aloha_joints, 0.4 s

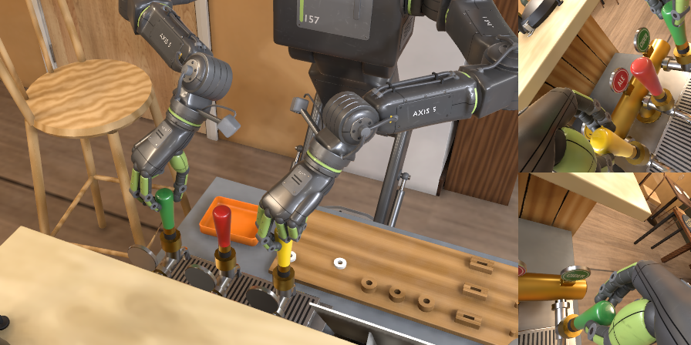R joints 98 17 -99 73 62 -86 91, 628 -107 248, 0 0 -100, 84 -54 0, 21, tips 21 29 124, 24 66 125, 5 65 124, -10 40 59, -21 40 53. L joints 92 32 -89 76 83 -56 14, 625 111 244, -1 0 -100, -84 54 0, 20, tips 8 -30 123, 25 -64 125, 6 -66 125, -9 -40 59, -21 -40 53. Torso joints 425. Base. Camera 1284 385 985, -69 -33 -65, -42 91 -2
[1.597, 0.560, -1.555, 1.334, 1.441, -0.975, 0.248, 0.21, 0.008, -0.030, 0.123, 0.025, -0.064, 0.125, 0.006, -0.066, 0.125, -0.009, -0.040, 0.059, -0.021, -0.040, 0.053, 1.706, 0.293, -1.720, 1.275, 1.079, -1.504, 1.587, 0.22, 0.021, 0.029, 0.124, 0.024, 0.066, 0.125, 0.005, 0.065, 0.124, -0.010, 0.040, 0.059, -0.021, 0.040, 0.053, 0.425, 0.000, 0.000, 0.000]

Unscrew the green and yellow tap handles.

[1.669, 0.453, -1.662, 1.413, 1.073, -1.259, 1.202, 0.06, 0.021, -0.058, 0.112, 0.022, -0.052, 0.121, 0.005, -0.052, 0.119, -0.010, -0.042, 0.057, -0.021, -0.041, 0.051, 1.692, 0.498, -1.688, 1.410, 1.188, -1.093, 0.907, 0.06, 0.014, 0.056, 0.113, 0.021, 0.052, 0.120, 0.005, 0.054, 0.119, -0.011, 0.042, 0.057, -0.021, 0.041, 0.051, 0.425, 0.000, 0.000, 0.000]
